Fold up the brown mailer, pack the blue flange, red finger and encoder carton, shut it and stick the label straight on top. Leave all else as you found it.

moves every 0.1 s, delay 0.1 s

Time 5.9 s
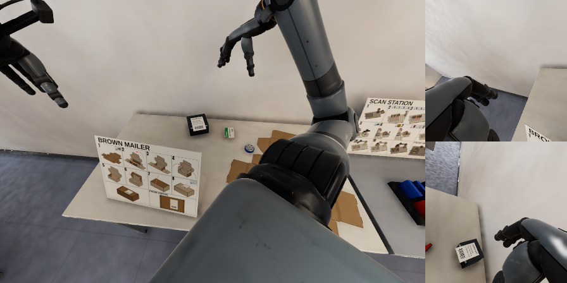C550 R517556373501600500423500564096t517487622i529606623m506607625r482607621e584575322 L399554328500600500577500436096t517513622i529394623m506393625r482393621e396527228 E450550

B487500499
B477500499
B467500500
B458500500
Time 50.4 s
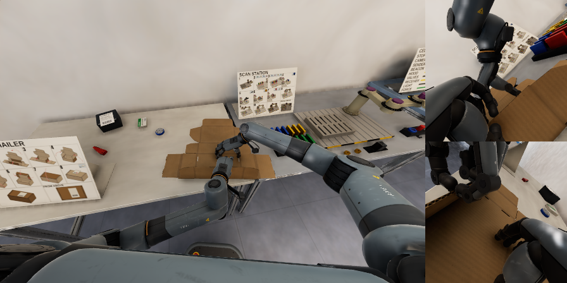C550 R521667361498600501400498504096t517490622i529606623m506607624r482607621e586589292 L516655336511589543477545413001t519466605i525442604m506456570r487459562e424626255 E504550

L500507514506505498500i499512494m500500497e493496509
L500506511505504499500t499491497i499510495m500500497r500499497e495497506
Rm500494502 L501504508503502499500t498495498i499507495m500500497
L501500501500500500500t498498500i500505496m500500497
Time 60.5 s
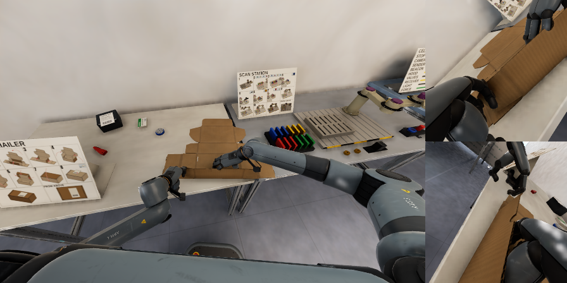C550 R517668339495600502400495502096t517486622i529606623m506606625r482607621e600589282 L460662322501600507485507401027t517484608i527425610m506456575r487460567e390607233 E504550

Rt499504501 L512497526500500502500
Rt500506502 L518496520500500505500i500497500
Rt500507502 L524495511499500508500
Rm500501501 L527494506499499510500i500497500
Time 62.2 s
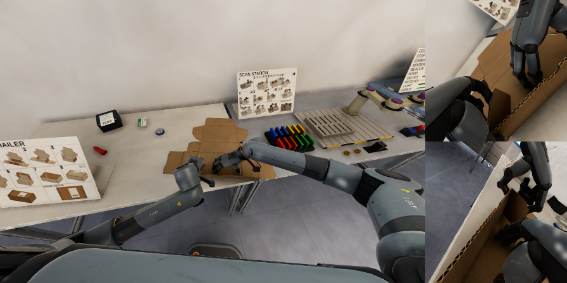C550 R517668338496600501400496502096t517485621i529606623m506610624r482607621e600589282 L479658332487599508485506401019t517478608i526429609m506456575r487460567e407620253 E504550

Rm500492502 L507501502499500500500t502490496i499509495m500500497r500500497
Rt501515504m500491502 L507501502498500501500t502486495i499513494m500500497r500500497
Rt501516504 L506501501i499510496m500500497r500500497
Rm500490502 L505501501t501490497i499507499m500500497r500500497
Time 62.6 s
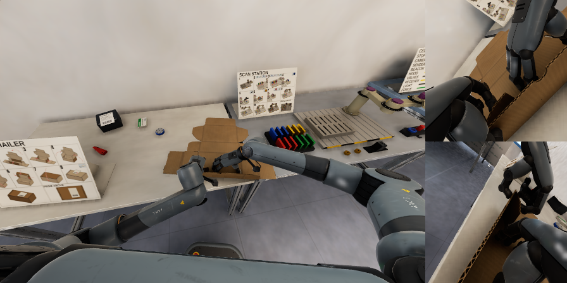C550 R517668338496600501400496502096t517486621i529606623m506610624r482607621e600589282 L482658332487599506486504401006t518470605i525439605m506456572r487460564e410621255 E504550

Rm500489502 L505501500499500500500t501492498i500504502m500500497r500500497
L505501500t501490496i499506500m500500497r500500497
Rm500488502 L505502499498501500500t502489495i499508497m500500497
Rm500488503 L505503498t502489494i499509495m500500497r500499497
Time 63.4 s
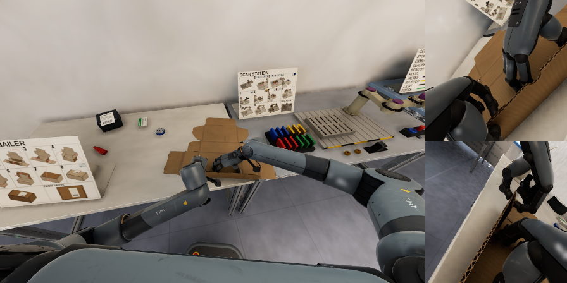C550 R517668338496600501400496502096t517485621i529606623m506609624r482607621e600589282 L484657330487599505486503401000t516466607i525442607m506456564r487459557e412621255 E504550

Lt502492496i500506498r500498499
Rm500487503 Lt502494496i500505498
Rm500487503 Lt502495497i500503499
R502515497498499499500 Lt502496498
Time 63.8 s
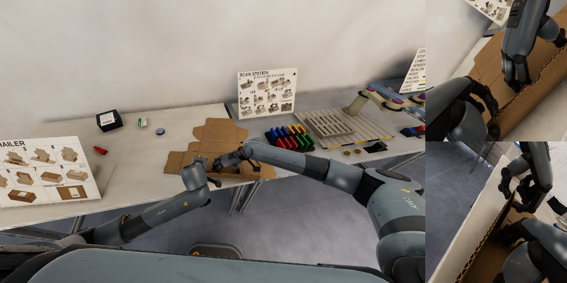C550 R517668338496600501400496502096t517485621i529606623m506608624r482607621e600589282 L484658330487599505486503401001t516466607i525442608m506455563r486457556e412622255 E504550

Rt500515504m500486503 L503502501i500502499
Lt501497499
L502502502t500499500i500501500
Rm500485503 L502502503t500501500i500499500
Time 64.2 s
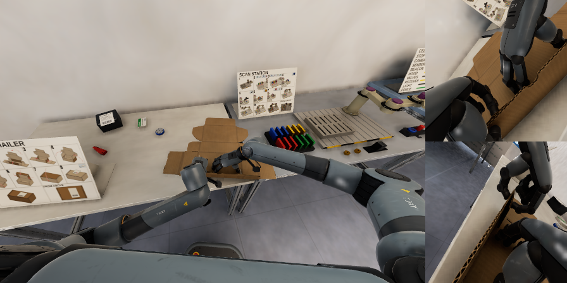C550 R517668338496600501400496502096t516485621i529606623m506608624r482607621e600589282 L485658330487599505485503401002t516467607i525441608m506455563r486457556e412622255 E504550

L501502504t500502500
Rt501514504 L499501505500500500500i500498500
L497501505t500502500i500497500
Rm500484503 L495501504501500500500t501507500i501492500m500501503r500501503
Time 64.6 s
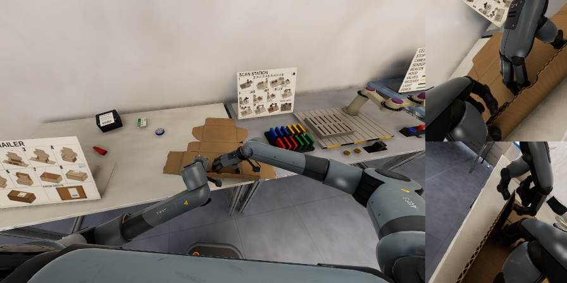C550 R516668338496600501400496502096t516485621i529606623m506608625r482607621e600589282 L485658331487599505485503401006t516470607i525439609m506455563r486457556e412622256 E504550

L494501503502500500500t501513500i501485499m500502507r500501505
L493501502503500500500t502517500i502482499m500501508r500501505
R503515497m500484502 L492502501504500499500t501510500i502485499m500500507r500501505
L491502501504500499500t500503500i500495500m500500505r500501505
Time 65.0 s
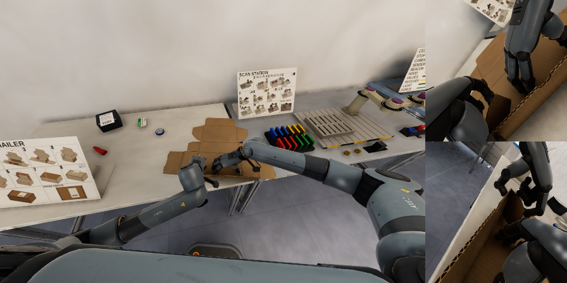C550 R516668338495600502400495502096t517484621i529606623m506608625r482607621e600589282 L482658331487599509485507401029t518484608i527422608m506457570r487458561e410621254 E504550

L488501500504500499500i500503501m500500502r500501504
L486501499505500499500t500499500m500500502r500501503
Rm500484502 L484502499505500500500t500499500i500504501
L485502499504500500500e485491490
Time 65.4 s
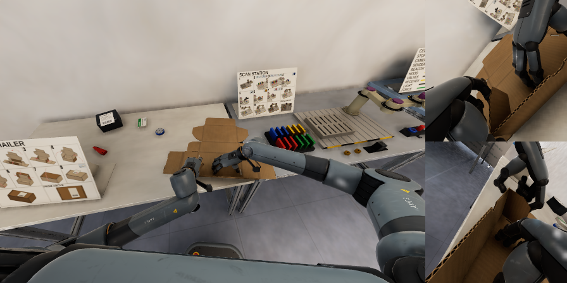C550 R516668338495600501400495502096t517484621i529606623m506608625r482607621e600589282 L476658330489598516485514402029t517485608i527422609m506457574r487459566e404619249 E504550

L489501500503500499500
L493501501
Rm500484502
hold
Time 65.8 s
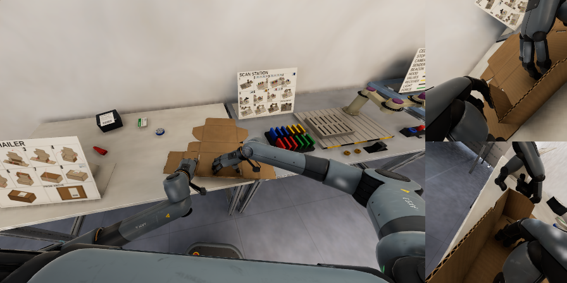C550 R516668338495600502400495502096t517484621i529606623m506607624r482607621e600589282 L472658330489597519485518403028t517484608i527423609m506456575r487460567e400616246 E504550

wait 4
Rt500515504m500483502 L501502502
hold
hold
hold
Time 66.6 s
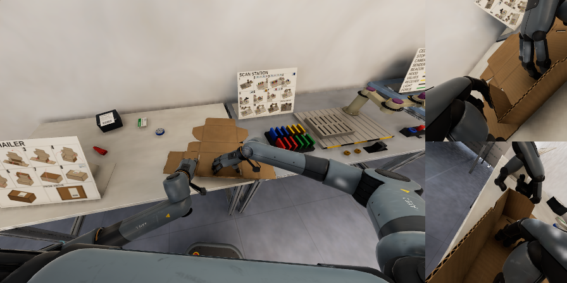C550 R516668338495600501400495502096t517484621i529606623m506607624r482607621e600589282 L472658330489598519485518403028t517484608i527423609m506456575r487460567e400616246 E504550

R503511497 L497494502
R503506498 L493486505
R503500501 L489482511500504500500
R504495505 L487482520499510500500
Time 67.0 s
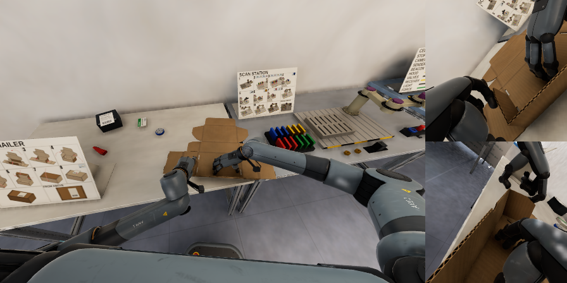C550 R517667337496600501400496501096t516490623i529606623m506600625r482607621e600589281 L470654331490598519484518403028t517484608i527423609m506456575r487460567e398615245 E504550

R503495513499501499500t502505501m500496501 L490494533498521499500
R503496520t501497499m500509499 L494508544497530498500
R504498522500501499500t500491498m500514498 L495515549496533497500
R504500522500502499500t500491498m500512498 L495515550496532497500
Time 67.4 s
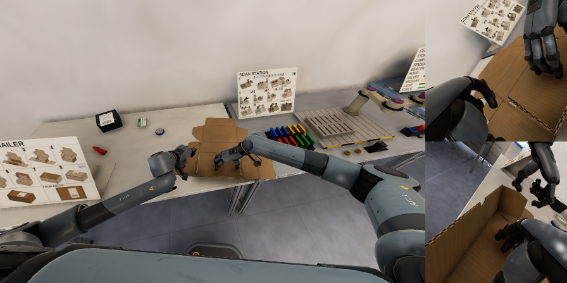C550 R519665343497600499400497502090t517496624i529606623m506597626r482607621e598588283 L467654346497598518452514413028t517484608i527423609m506456575r487460567e390605255 E504550

R504500517t500494498 L496512541498527497500e495459550
R503500512500501500500t500497499 L497508532499521497500
R503499510m500501500 L497507526498517498500
R503499510500501500500 L496508525498516499500e512474536
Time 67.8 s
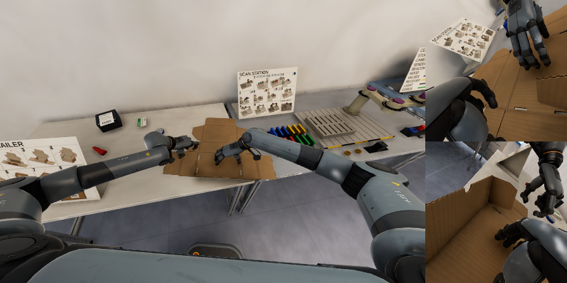C550 R520665350498600499400498504096t517488622i529606623m506606625r482607621e595588285 L466658362506599513424513437028t517484608i527423609m506456575r487460567e387588275 E504550

R502500511 L495509527498516499500e518486532
R502501512500501499500 L497510528498517499500e525501528
R502501512 L500509528498519499500e532516523
R502502511 L501510526498518498500e539522521
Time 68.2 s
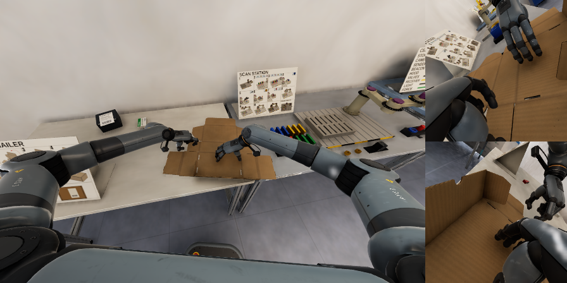C550 R521665356498600499400499506096t517487622i529606623m506607625r482607621e591588288 L464663376510599508409513460028t517484608i527423609m506456575r487460567e399584292 E504550

R502504509501501500500 L501514522498516499500
R502507507 L501516516499512500500
R501510503 L502517508500507501500
R501509501 L501516502500502501500
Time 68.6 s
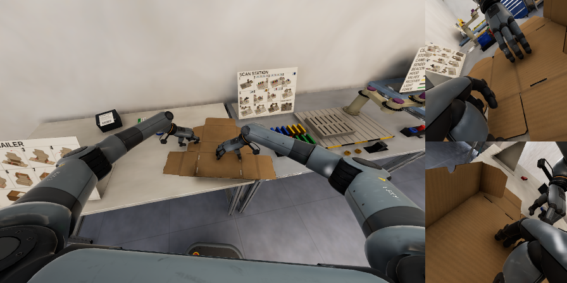C550 R521667359498600500400498506096t517487622i529606623m506607624r482607621e589589289 L465668382513599503404514477028t517484608i527423609m506456575r487460567e413589299 E504550

R501510499 L499512500
L499508501
R501510500
Rm500500501
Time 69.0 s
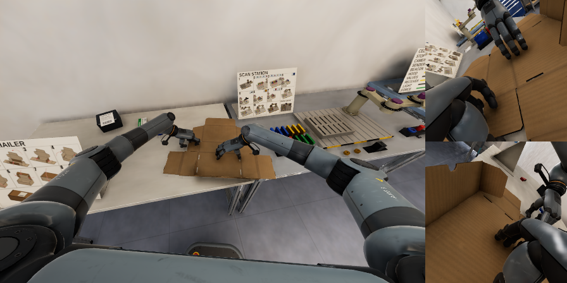C550 R522668360497600501400497506096t517487622i529606623m506607624r482607621e588590290 L465671384512599503403513477027t518484607i527423609m506456575r487460567e418591302 E504550

R501510500498500498500
Lt500501501
Rt500501500
L499507501500500500500t499502501
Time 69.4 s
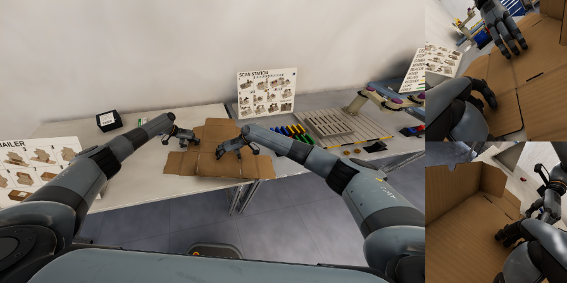C550 R521668360497600501400497506096t517486621i529606623m506607624r482607621e588590291 L465671384512599503403512477027t518484607i527423609m506456575r487460567e418591302 E504550

Rt500502501m500500502
hold
hold
R501511500 L499507502
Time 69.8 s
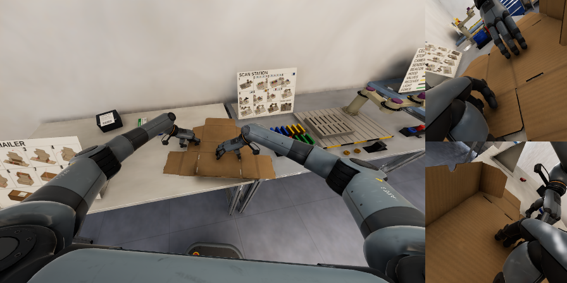C550 R521668360496600501400496506096t517487622i529606623m506607625r482607621e588590291 L465671384511599503403512477028t517484608i527423609m506456575r487460567e418591302 E504550

R501513500 L500508503
L503508503
L507508502
Rt501501500 L507508501
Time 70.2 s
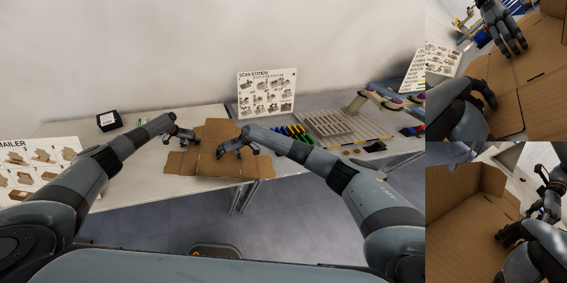C550 R522668361496600501400496506096t517487622i529606623m506607625r482607621e588590291 L466671385511599503403511477029t518485608i527423609m506456575r487460567e419591303 E504550

L505508501
L503507501
L503505501t500499501
Rt500503500 L503502501
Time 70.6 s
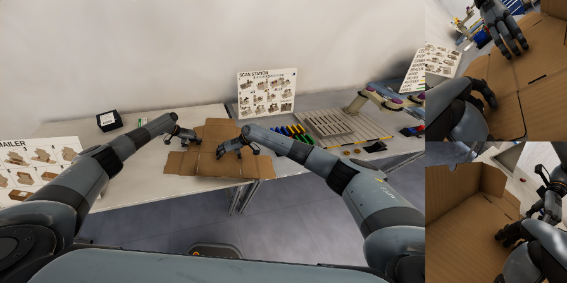C550 R522668360496600501400496506096t517486621i529606623m506607625r482607621e588590291 L468671384511599503403511477030t516486608i527423609m506456575r487460567e420591303 E504550

Rt500504501 L504499501t501498500
Rt500505501m500501500 L504496501
Rt500506501 L506492501t502497499
Rt500507502 L508488502
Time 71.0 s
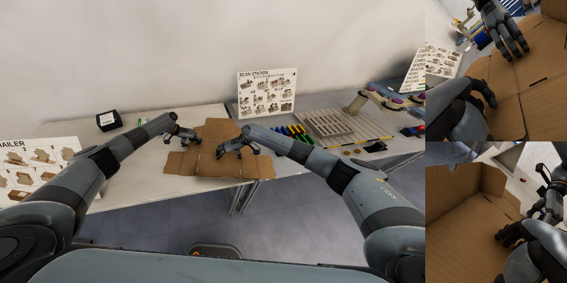C550 R522668360496600501400496506096t517486621i529606623m506607624r482607621e588590290 L468669384511599503403512477030t516487609i527423609m506456575r487460567e418591302 E504550

Rm500500501 L510486502t503496498
L514483501
L517482500499500499500t503495497e493490502
Rt500506501m500500502 L518485500
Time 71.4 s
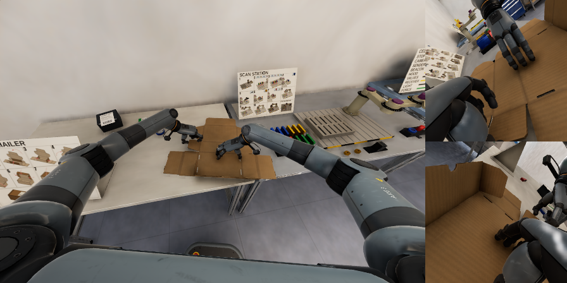C550 R522668360497600501400497506096t517486621i529606623m506607624r482607621e589590290 L470662384511599504403512478030t516487609i527423609m506456575r487460567e415588302 E504550

L515491501t502496498
L511497501
hold
Lt501500500
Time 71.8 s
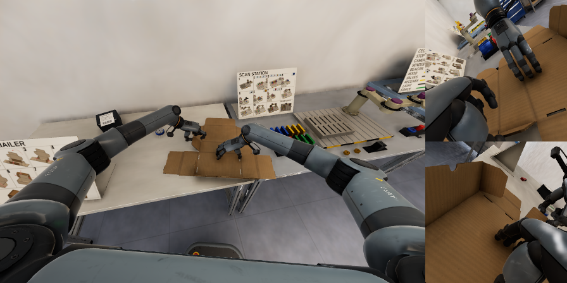C550 R522668360497600501400497506096t517488621i529606623m506609624r482607621e588590291 L475657384511599503403512478025t518482606i527423609m506456575r487460567e413585303 E504550

Rm500497502 Lt501501500
hold
Lt500502501
R499513499m500497501
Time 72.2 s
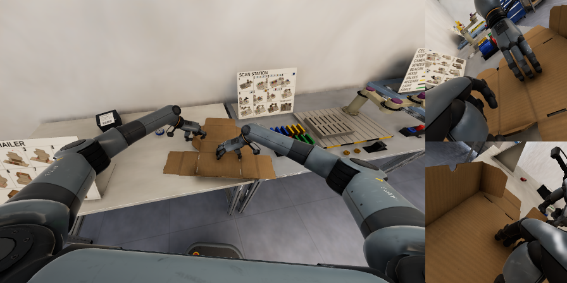C550 R522668360497600501400497506096t517488621i529606623m506609625r482607621e588590291 L475657384512599503403512478026t518482607i527423609m506456575r487460567e413585303 E504550

Lt500502501
Rm500497501 L500506501
Rt500504501m500497501 L495509502500500499500
L487512503500500497500
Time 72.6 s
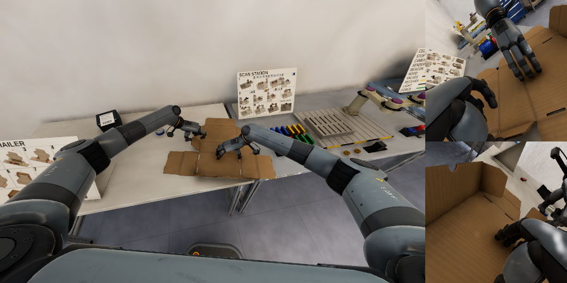C550 R522668360497600501400497506096t517488621i529606623m506608624r482607621e588590291 L474657384512599503403512478028t517485608i527423609m506456575r487460567e413585303 E504550

L478516503500500495500
L476520504501499495500
L486524503502499494500
Rm500497502 L500524502501500494500t499500500
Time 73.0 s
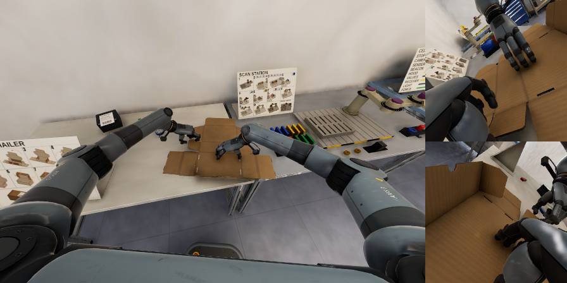C550 R522668360497600501400497506096t517487621i529606623m506607624r482607621e588590290 L466664384518598505404519478028t518485608i527423609m506456575r487460567e413589301 E504550

L513517501500500496500
L520506501
L520496501
L519488501500500500500e494495501
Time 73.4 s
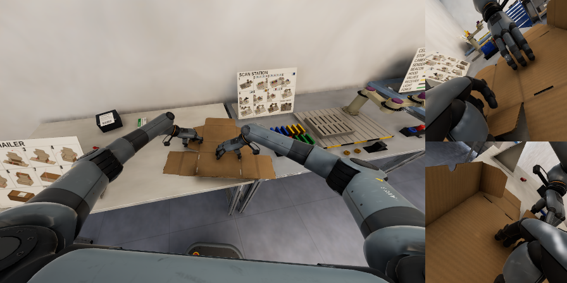C550 R521668360497600501400497506096t517488621i529606623m506607624r482607621e588590290 L472669383523597505405524478028t517485608i527423609m506456575r487460567e419593301 E504550

L519483501e492492501
L523483501e496493502
L527487500e500495503
L528494500t501499500e506498504
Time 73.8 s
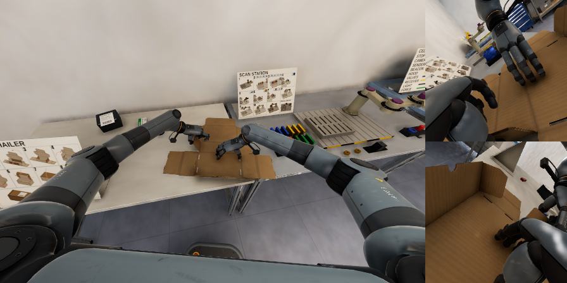C550 R522668360497600501400497506096t517488621i529606623m506607624r482607621e588590290 L482661383523597505405524478028t517485608i527423609m506456575r487460567e417591301 E504550

L529502501e512501504
L528509501e517504504
L524516500t501498499e518506503
L518517501
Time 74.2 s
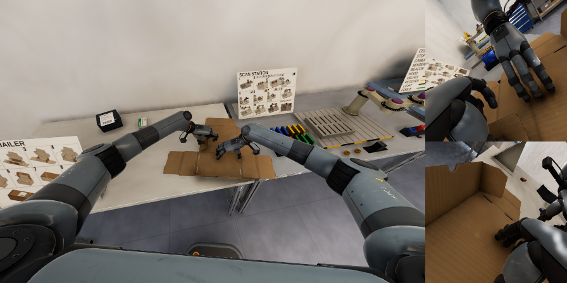C550 R522668360497600501400497506096t517488621i529606623m506607625r482607621e588590290 L494662382523597505405524478028t517484608i527423609m506456575r487460567e421591303 E504550

L511514501
L505508502
L497499502
L490491503
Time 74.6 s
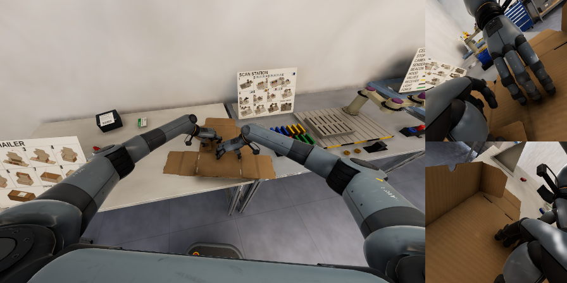C550 R521667360497600501400497506096t517488621i529606623m506607625r482607621e588590290 L497665382523597505405524478027t518484608i527423609m506456575r487460567e426592304 E504550

L483486503t499501500
L478484504
L474487504
L474493504
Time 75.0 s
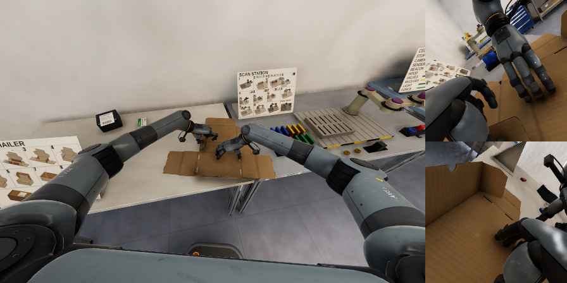C550 R522667360497600501400497506096t517488621i529606623m506607625r482607621e588590290 L490659383523597506405524478028t517484608i527423609m506456575r487460567e420590303 E504550

L478499503
L485501503
L493502503
hold
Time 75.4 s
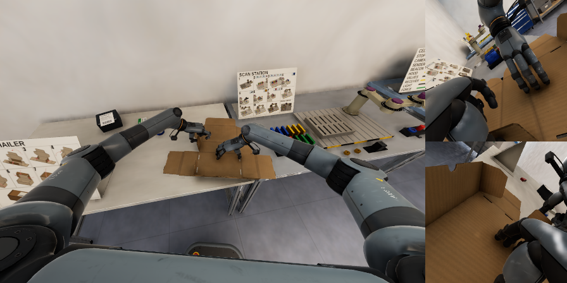C550 R522667360497600501400497506096t517488621i529606623m506607625r482607621e588590290 L482657383523597506405524478028t517485608i527423609m506456575r487460567e415589301 E504550

hold
L499502502
hold
hold
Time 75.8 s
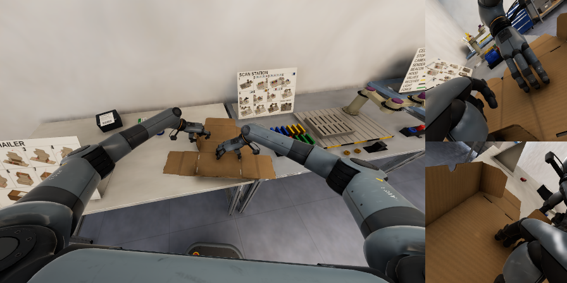C550 R521667360497600501400497506096t517488621i529606623m506607625r482607621e588590290 L481657383523597506405524478028t517485608i527423609m506456575r487460567e415589301 E504550

hold
Rm500498502
L499499502
L497492503e494493501
R501512499 L492486501e488490499
L485482498500501500500e482489495
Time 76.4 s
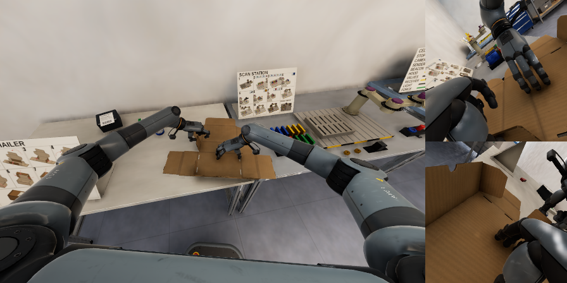C550 R521667360497600501400496506096t517488621i529606623m506607625r482607621e588590290 L481654383523597506405524478028t517485608i527423609m506456575r487460567e413588301 E504550

Rm500497501 L477488491500503501500
R500511499 L468501483499504502500
L461513477499505502500
L458518475499506503500
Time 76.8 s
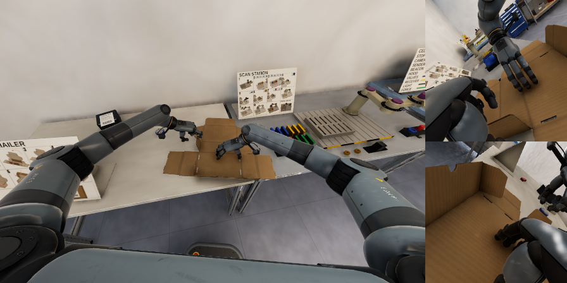C550 R522668360497600501400497506096t517488621i529606623m506607625r482607621e588590290 L469652377521598505404522482028t517485608i527423609m506456575r487460567e404585297 E504550

Rm500497501 L458519474499506503500
L459519474499506503500e480497482
L460519475499506503500
L463519477498506503500
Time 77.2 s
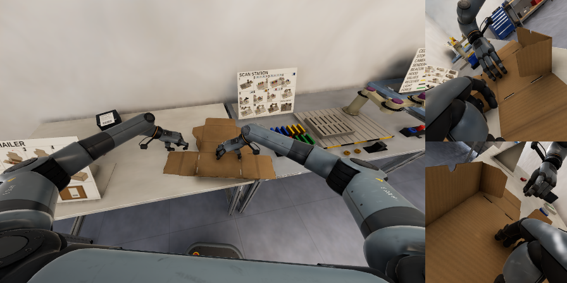C550 R522668360497600501400497506096t517488621i529606623m506607624r482607621e588590290 L451659365517598503402517491028t517485608i527423609m506456575r487460567e394585288 E504550

L469519480498505502500
L478518486499503502500
L486518492499502502500
L495518497
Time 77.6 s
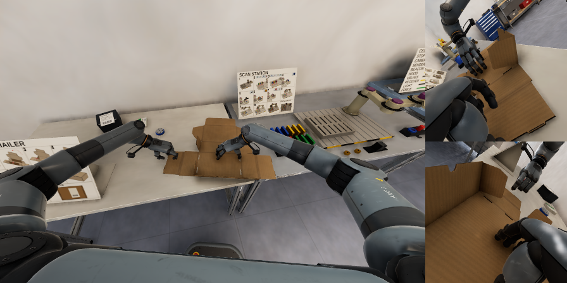C550 R522668360497600501400497506096t517488621i529606623m506607624r482607621e588590290 L439667356514599501401514497028t517485608i527423609m506456575r487460567e389585282 E504550

L501516500500500501500
L501513502500500501500
L501508502
hold
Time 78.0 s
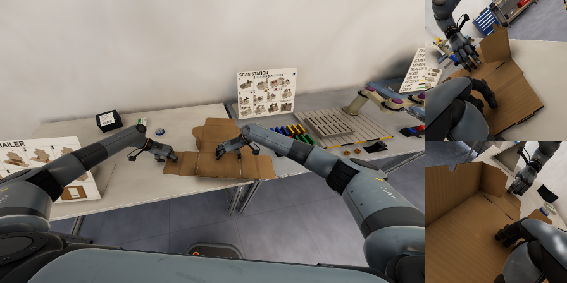C550 R522668360497600501400497506096t517489622i529606623m506607624r482607621e588590290 L438671356513599501401513497028t518484607i527423609m506456575r487460567e390588282 E504550

hold
L500506502
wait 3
R500513499 L503507500
R500514499 L505507498t499501501
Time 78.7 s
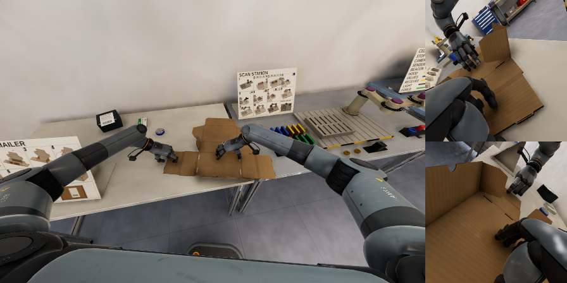C550 R522668360497600501400497506096t517489622i529606623m506607624r482607621e588590291 L438672356512599501401512497027t518484607i527423609m506456575r487460567e391588282 E504550

L509508498499500499500
Rt501504501 L510508499
L509508500t501501501e502501502
Rm500497502 L507508501
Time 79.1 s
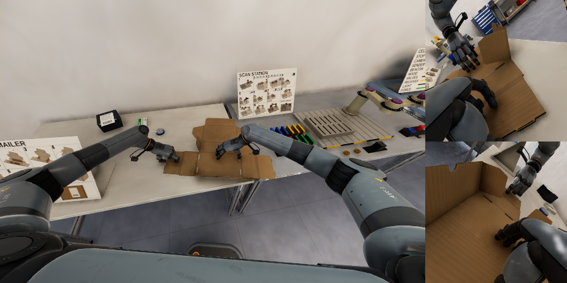C550 R522668361497600501400497506096t517488621i529606623m506607624r482607621e588590291 L441672355511599501401511497028t516485608i527423609m506456575r487460567e391588282 E504550

L505507501
L505506500
L504504500t501499501
L504503500
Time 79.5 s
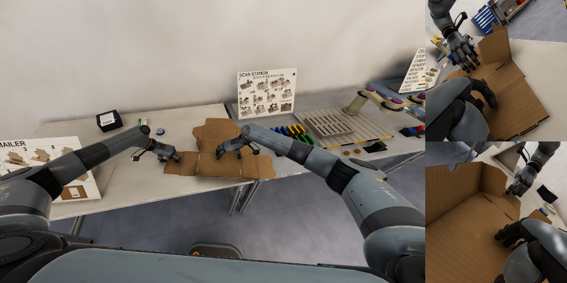C550 R522668360497600501400497506096t517488621i529606623m506607625r482607621e588590291 L442671355511599501401511497030t517486608i527423609m506456575r487460567e391587283 E504550

R501514499 L504502500t501498500
L504501500t502497500
Lt502497499
L504502501
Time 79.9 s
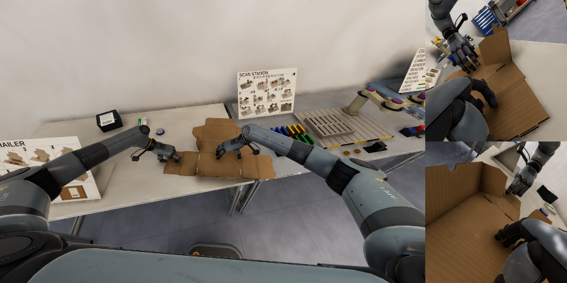C550 R522668360497600501400497506096t517488621i529606623m506607625r482607621e588590290 L442671355512599501401512497030t516486609i527423609m506456575r487460567e390587282 E504550

Rm500498501 Lt502496498
hold
Lt502496498
Lt502496498
L506500501
Rm500499502 L507499500
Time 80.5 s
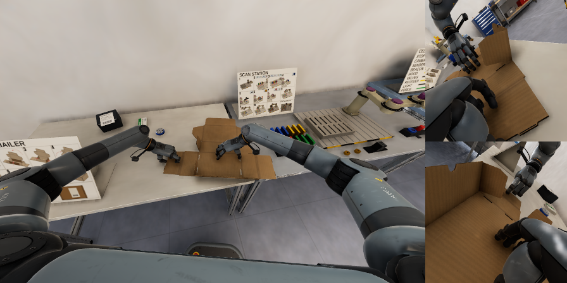C550 R522668360497600501400497506096t517488621i529606623m506607624r482607621e588590290 L442671355512599501401512497029t517485608i527423609m506456575r487460567e391587282 E504550

L508497500
L509495501t502496498
L510493501
L511493501t502496497
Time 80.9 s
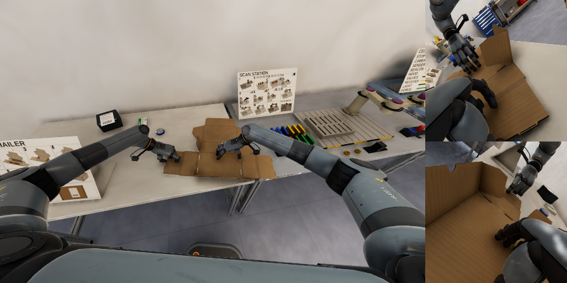C550 R522668360497600501400497506096t517488621i529606623m506606625r482607621e588590290 L442670355512599501401512497029t517485609i527423609m506456575r487460567e390586282 E504550

L512492501
Rm500502501 L512491501t500495497
L513490501
Rm500503501 L514489501
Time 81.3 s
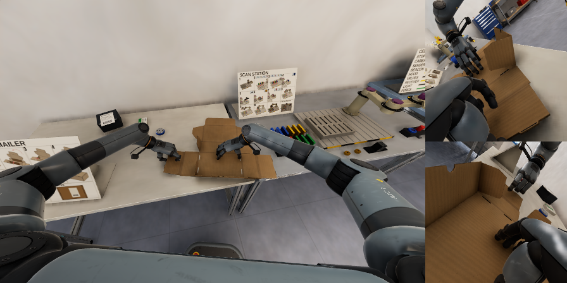C550 R522668360496600501400496506096t517489622i529606623m506605625r482607621e589590290 L443666355511599501401511497029t519485608i527423609m506456575r487460567e389584282 E504550

L515488501
R501514499 L517489501t499495497
Rm500504500 L519490501
L520492501
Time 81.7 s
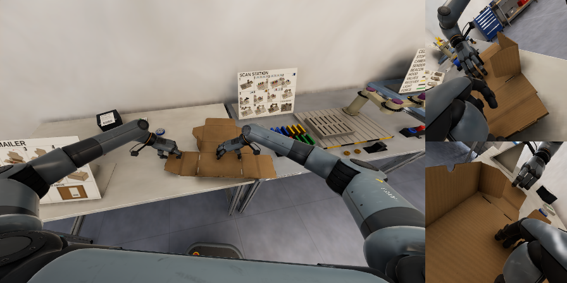C550 R522668361496600501400496506096t517489622i529606623m506605625r482607621e589591290 L446660355511599501401511497027t519484607i527423609m506456575r487460567e387582282 E504550

Rm500504500 L520494501t498497498
L518496501t498499499
Rt502502500m500504501 L514499501
Rm500504501 L509502501t498502500
